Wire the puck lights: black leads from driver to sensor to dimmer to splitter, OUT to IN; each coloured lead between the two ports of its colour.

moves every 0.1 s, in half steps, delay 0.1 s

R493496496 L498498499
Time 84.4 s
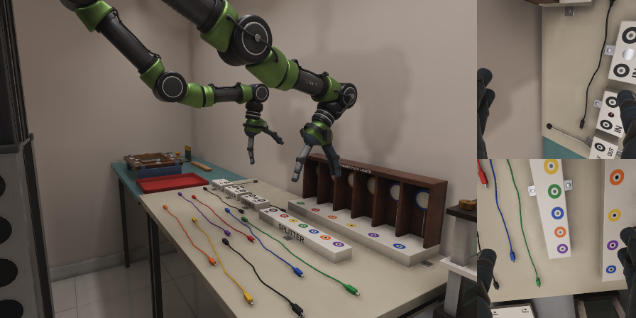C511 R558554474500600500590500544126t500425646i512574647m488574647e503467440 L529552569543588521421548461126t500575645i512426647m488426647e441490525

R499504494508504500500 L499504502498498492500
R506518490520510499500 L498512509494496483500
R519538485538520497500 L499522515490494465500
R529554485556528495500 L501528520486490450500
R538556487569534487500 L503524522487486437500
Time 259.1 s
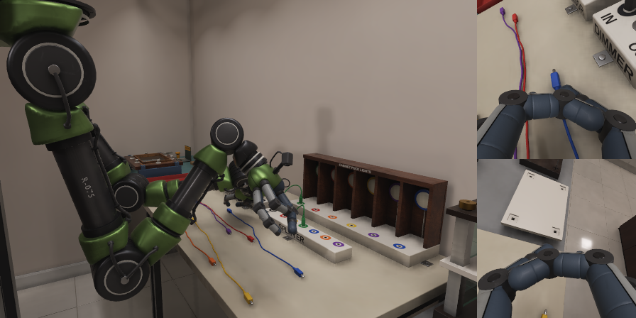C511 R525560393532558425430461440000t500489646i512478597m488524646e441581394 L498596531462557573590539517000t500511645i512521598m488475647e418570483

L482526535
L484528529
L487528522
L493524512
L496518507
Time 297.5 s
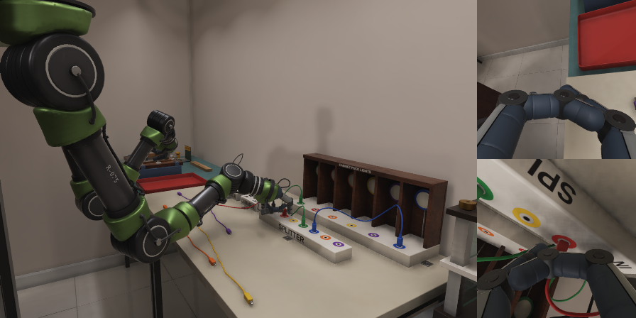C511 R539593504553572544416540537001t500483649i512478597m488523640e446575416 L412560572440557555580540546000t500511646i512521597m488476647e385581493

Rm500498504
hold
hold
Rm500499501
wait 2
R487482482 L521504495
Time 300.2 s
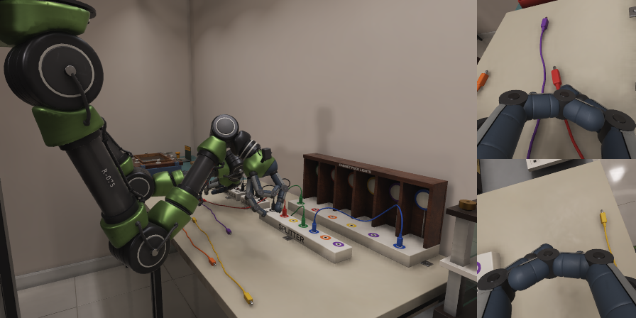C511 R523565432525579443407503463000t500489646i512478597m488524647e447577409 L473594565433557547573539556000t500511646i512521597m488476647e418568499

R503486394451462528500
R504486388453460528500
R505486386457460527500
R504486388468468520500
R503486394477478514500
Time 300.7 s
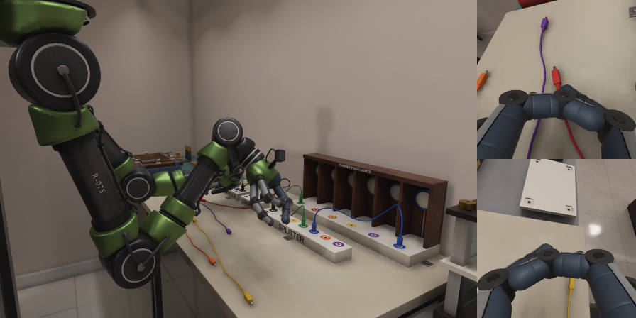C511 R524562409529562427424469443000t500489646i512478597m488524647e444579401 L473594565433557547573539556000t500511646i512521597m488476647e418568499

R501486411487488507500
R502488432
R500492459
hold
hold
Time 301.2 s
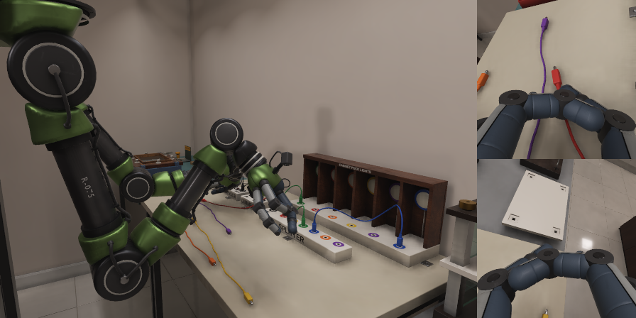C511 R525560393532557425430461440000t500489646i512478597m488524647e441581394 L473594565433557547573539556000t500511646i512521597m488476647e418568499

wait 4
R496500501 L496500501
hold
hold
L498498500
hold
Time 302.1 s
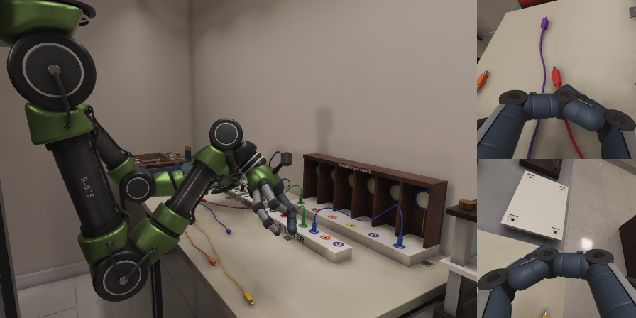C511 R525560393532557425430461440000t500489646i512478597m488524647e441581394 L473594565433557547573539556000t500511646i512521597m488476647e418568499

hold
L493502504
L486506510
L477512516
L472516521
L471522524
L471526524
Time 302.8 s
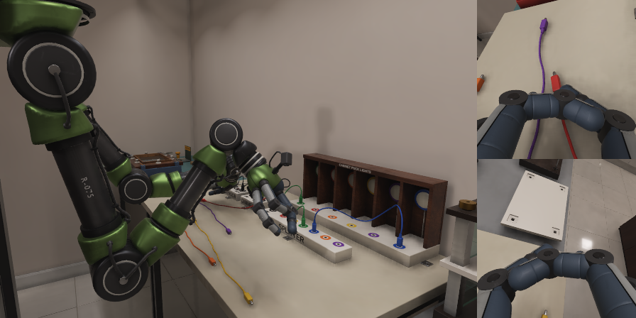C511 R525560393532557425430461440000t500489646i512478597m488524647e441581394 L470596568433557547573539556000t500511646i512521597m488476647e416569499

L476528518
L482528513
L490524509
L493520504
hold
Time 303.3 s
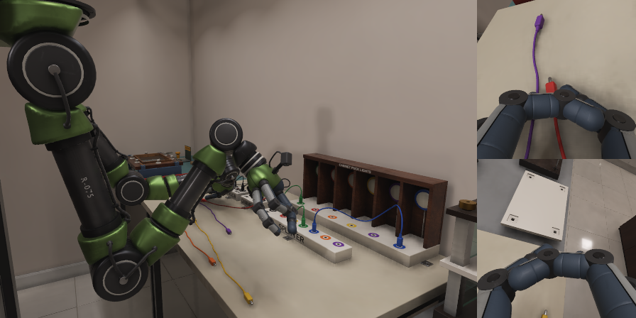C511 R525560393532557425430461440000t500489646i512478597m488524647e441581394 L466603572433557547573539556000t500511646i512521597m488476647e412571500

hold
Lt500501500
Lt500502500
Lt500503500
Lt500504501
Lt500502501m500516499
Lt500503501m500523492
Lm500523491
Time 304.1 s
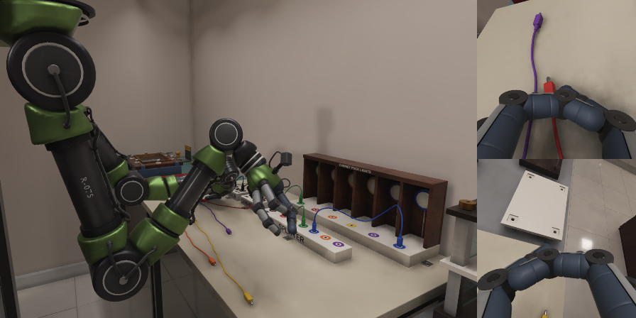C511 R525560393532557425430461440000t500489646i512478597m488524647e441581394 L466603572433557547573539556000t500510645i512521597m488482647e412571500

Lt500492497m500522489
Lt500483492m500521488
Lt500482492m500521488
hold
L498502499t500485493m500522487
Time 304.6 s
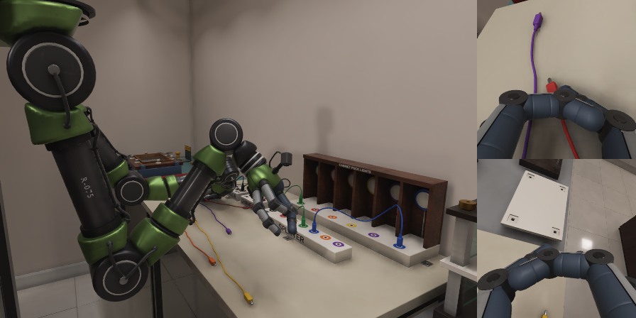C511 R525560393532557425430461440000t500489646i512478597m488524647e441581394 L466603572433557547573539556000t500509644i512521597m488489643e412571500

Lm500523487
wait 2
L504476493
L511446487500500498500
L528404479502498489500
L540376470503496479500
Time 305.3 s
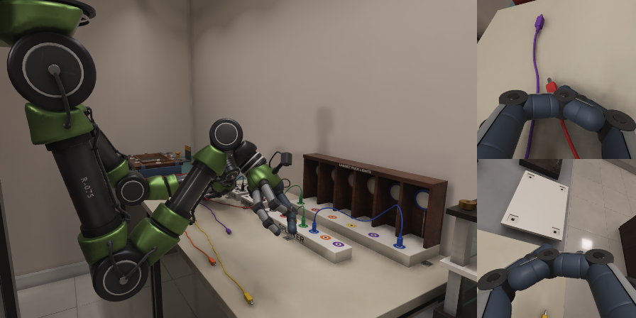C511 R525560393532557425430461441000t500489646i512478597m488524647e441581394 L467600571433557547573539556000t500509644i512521597m488489643e413571500

L553360462505494468500
L562360458503492462500
L570366458502492456500
L576372457501492452500
L581380453498492449500
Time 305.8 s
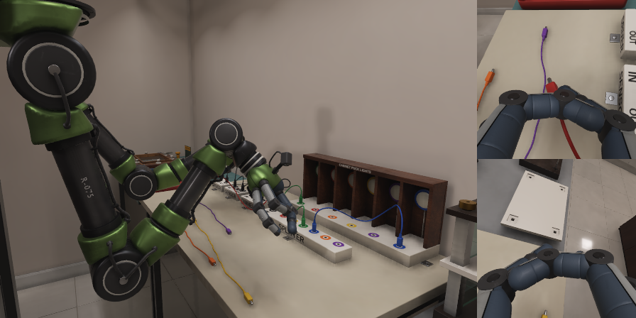C511 R525560393532557425430461441000t500489646i512478597m488524647e441581394 L479573564446570546577521560000t500509644i512521597m488489643e421565500

L585388452495492446500
L592400449493492444500
L600414447491492445500
L609432442488492443500
L615448441484494444500
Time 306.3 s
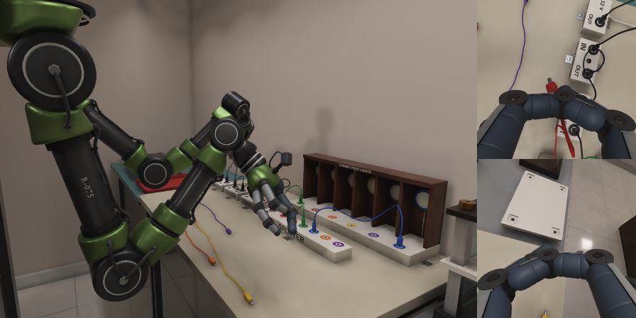C511 R525560393532557425430461440000t500489646i512478597m488524647e441581394 L499551553474588541576492564000t500509644i512521597m488489643e434556500

L619466438482494443500
L621478438480496443500
L623488437478496446500
L625492437477498446500
L625494439473498449500
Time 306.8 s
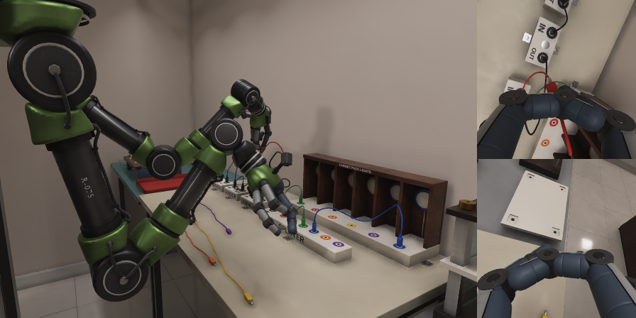C511 R525560393532557425430461440000t500489646i512478597m488524647e441581394 L525544540511595529566471570000t500509644i512521597m488489643e441548497

L627500438472500451500
L627514438472500453500
L624536441473500455500
L607570451474500459500
L586604463475502467500
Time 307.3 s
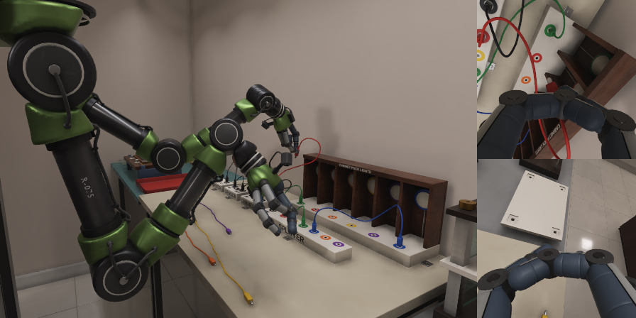C511 R525560393532557425430461440000t500489646i512478597m488524647e441581394 L554545527543590511553465577000t500509644i512521597m488489643e446543494

L555636480482502478500
L531652492490500486500
L513646503496500493500
L505630505
L501600504
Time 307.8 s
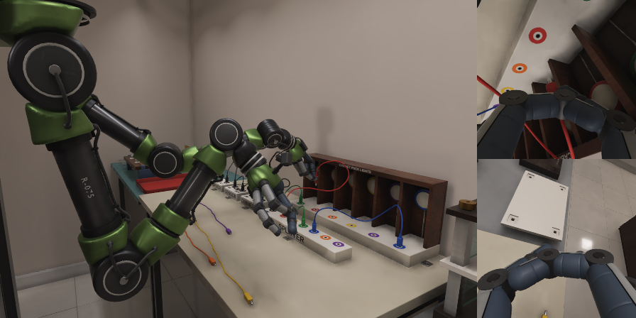C511 R525560393532557425430461440000t500489646i512478597m488524647e441581394 L567571522557582500548466581000t500509644i512521597m488489643e443547493

L499576502
L498546500
hold
hold
hold
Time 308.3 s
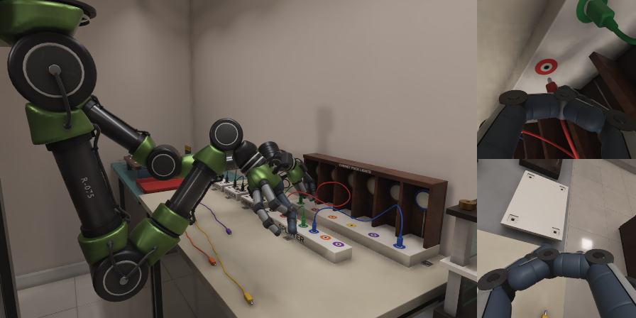C511 R525560393532557425430461440000t500489646i512478597m488524647e441581394 L568587522557582500548466581000t500509644i512521597m488489643e442548493

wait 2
L496502501
L497508503
L497514503500500498500
L497514503
L496516501
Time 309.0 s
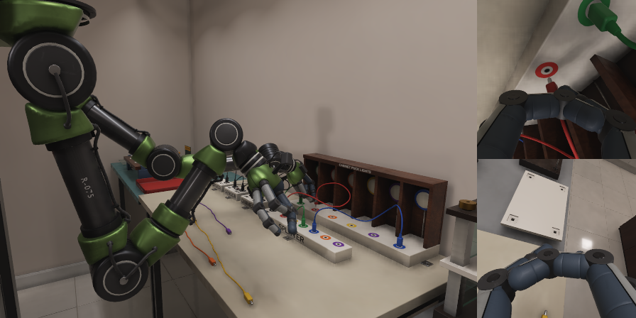C511 R525560393532557425430461440000t500489646i512478597m488524647e441581394 L568588523557582500548466581000t500509644i512521597m488489643e442548493

L498514500
L498516500
L498516500500496500500
L495516497500476500500
L495516495500462500500
